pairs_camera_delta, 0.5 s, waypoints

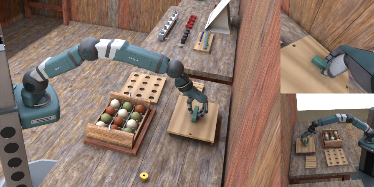R 244 83 1371, -4 81 58, 96 20 -21, 18, tips 16 29 124, 21 62 126, 4 62 125. Base. Camera 858, 6 -84 -54

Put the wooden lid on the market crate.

position x=+0 y=-5 z=-3 rotation rx=+0.0 ry=+0.0 rz=+0.0 grip=-18 thumb thumb_x=+1 thumb_y=+17 thumb_z=-5 index index_x=+0 index_y=-15 index_z=-4 middle middle_x=+0 middle_y=-6 middle_z=-2 | base forward=+0 left=+0 turn_left=+0.0
